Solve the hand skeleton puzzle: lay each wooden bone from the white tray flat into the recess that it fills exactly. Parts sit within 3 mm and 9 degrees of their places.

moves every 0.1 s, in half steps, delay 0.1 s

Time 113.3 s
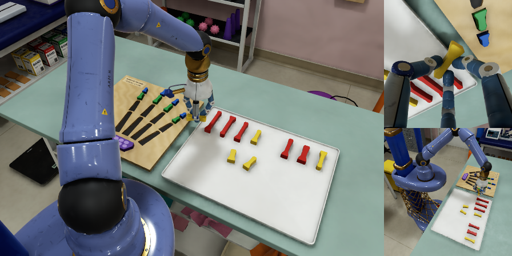C545 R501670439501600500505500600016t500482646i512508646m487508646e454562390

R402498533500410502500e471492492
R404500533500412502500
R418506526500424500500
R437512520500440500500
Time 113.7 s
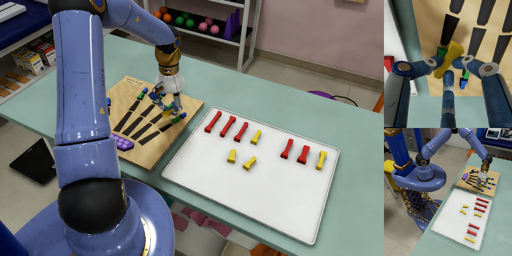C545 R482669446501600500448500586016t500482646i512508646m487508646e448560388

R457518513500460502500
R474524508500476502500
R490516505
R496506502i500497499m500497499
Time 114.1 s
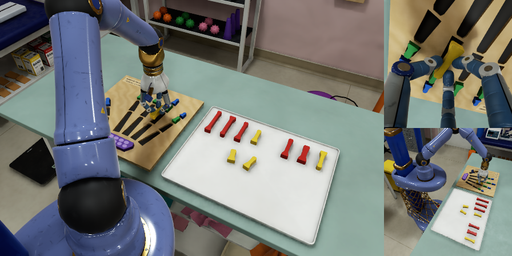C545 R470673450501600500418501558016t500483646i512508646m487508646e447561389

R500500500502500500500
hold
hold
R500508498
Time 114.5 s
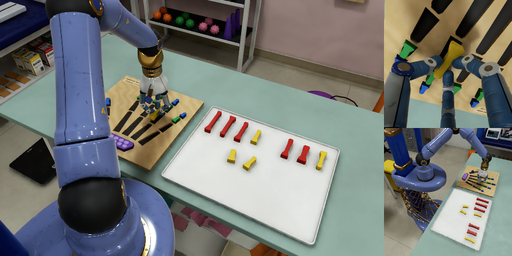C545 R469674450501600500418500557016t500482646i513508645m487508646e447562389

R500516498
R500518500
R500516500
R500512500
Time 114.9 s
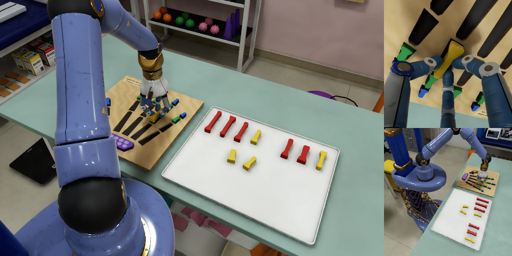C545 R469677450501600500418500557016t500482646i513508645m487508646e447563391

R500508500
R500504500
hold
hold
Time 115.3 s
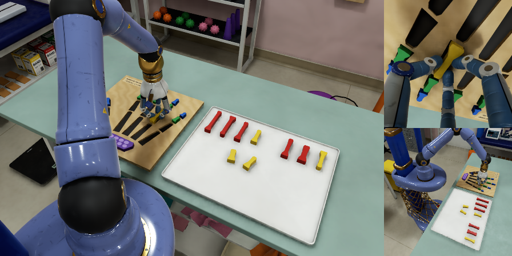C545 R469679450501600500418500557016t500482646i513508645m487508645e447564391

Rt500502499i500499500m500499500
Rt500499500i499500500m501500500
Ri501500500m499500500
Rt500498500i502501500m498501500
Rt500498500i503501500m497501500
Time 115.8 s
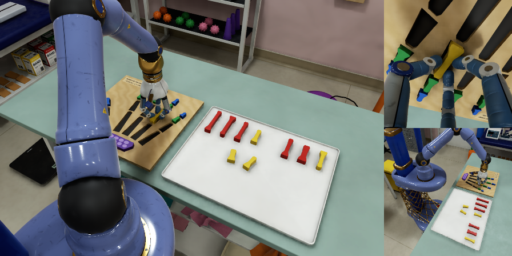C545 R469679450501600500418500557017t500481646i513508646m487509646e447564391

Rt500497500i503501500m497501500
Rt500494500i505503500m495502500
Ri505503501m495502501
Rt500495500m496502501
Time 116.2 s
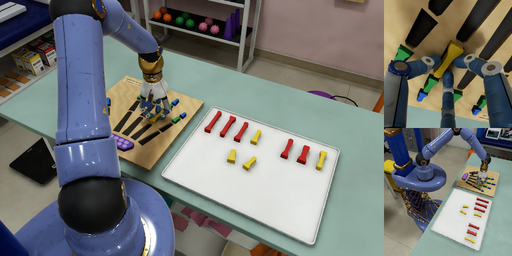C545 R469679450501600500418500557024t500478646i516510646m484510646e447564391

Ri503501501
R502492500
R502476500t500501500
R508464497t500502500
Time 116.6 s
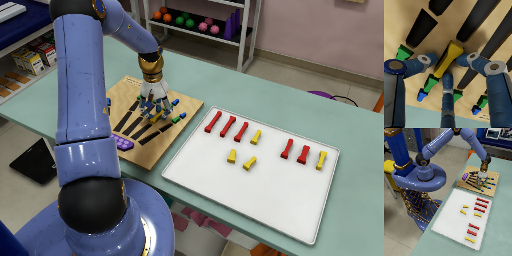C545 R469679450501600500418500557032t500474646i519512646m480511646e447564391

R518462493
R539468483e513482485
R564474476498498500500e525484486
R588482466e541486489
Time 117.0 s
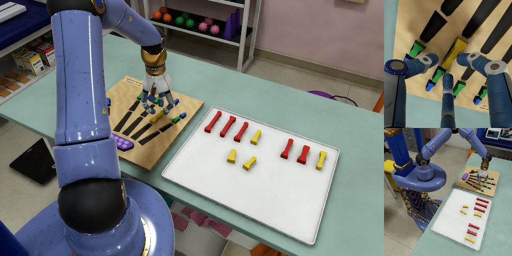C545 R473671448501600501418500557032t500476646i520512647m480512647e449559388

R607492459500496500500e553488490
R617498456e560492494
R621500454500498500500e562496496
R619500454500498500500
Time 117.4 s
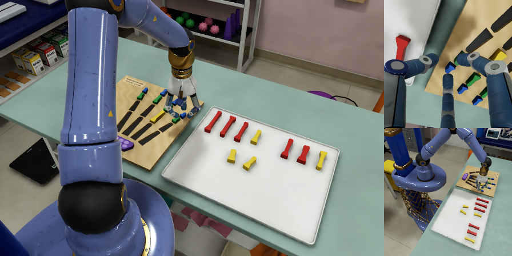C545 R495669440500600500416500555032t500476646i520512647m480512647e459557386

R619500454500496498500
R621500454
R621500454500498500500
R621500454500498500500e566520495
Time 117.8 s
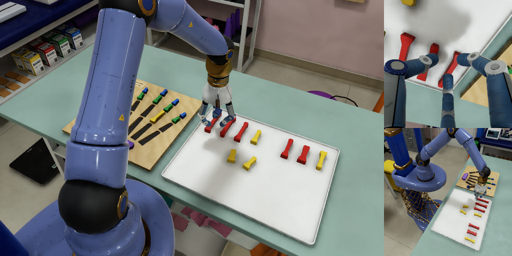C545 R521669430500600500415500553032t500476646i520512647m480512647e474557384

R621500454500496498500
R621500454
R621500454500498498500
R619500454500498500500
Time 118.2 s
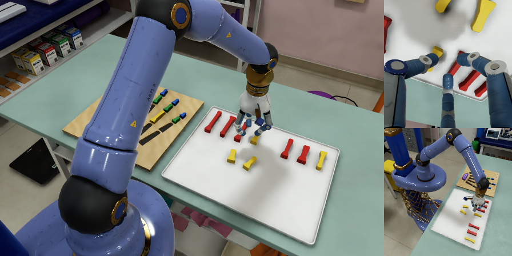C545 R546669420500600500414500551032t500476646i520512647m480512647e489562383

R619500454500496500500e571542485
R619502454e573550483
R619504454502498498500e575556477
R607506459502498498500
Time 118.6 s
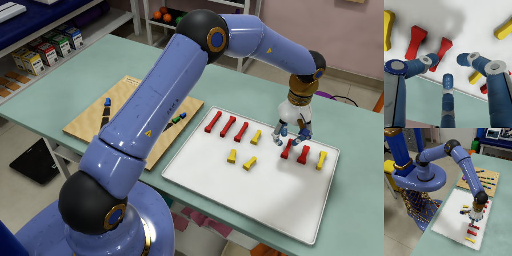C545 R569669411500600499413500549032t500476646i520512647m480512647e505572379

R588512466
R562520476500498498500
R541530485
R522526493
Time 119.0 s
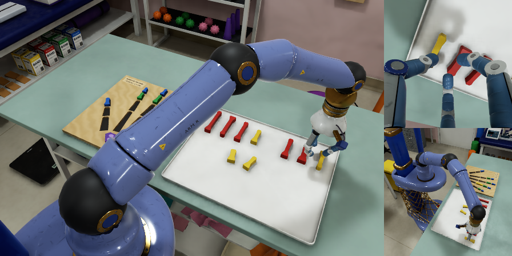C545 R590671402500600499412500548032t500476646i520512647m480512647e519585374

R508514499
hold
hold
hold
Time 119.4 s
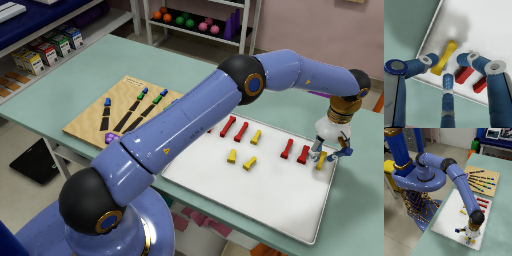C545 R594675401500600499412501548032t500476646i520512647m480512647e521589373

R500508500
R498518500
R500520498
R500516498
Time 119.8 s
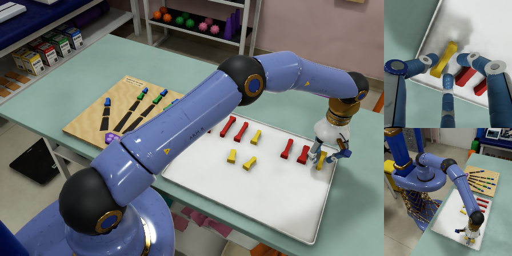C545 R594678401500600499412501548032t500476646i520512647m480512647e521589373

R500512500
R500508500
R500504500
hold
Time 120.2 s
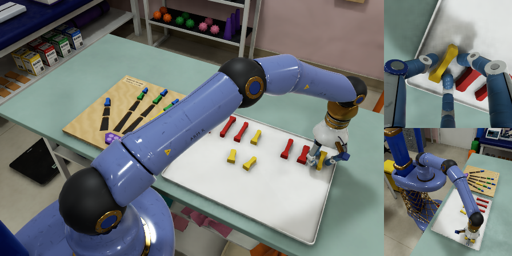C545 R594680401500600499412501548032t500476646i520512647m480512647e522591374

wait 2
Rt500505500i495497500m505497500
Rt500510500i491495500m509495500
Rt500502500i497498499m503498499
Rt500502499i496497498m504498498
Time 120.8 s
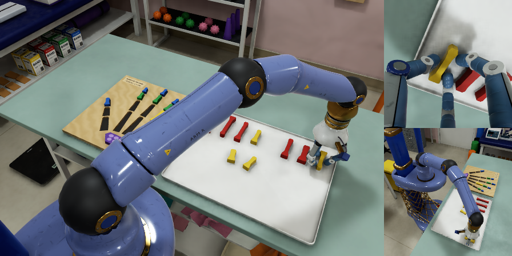C545 R594680401500600499412501548023t500480646i517510647m483510647e522591374

Rt500503499i496497498m504497498
hold
hold
hold
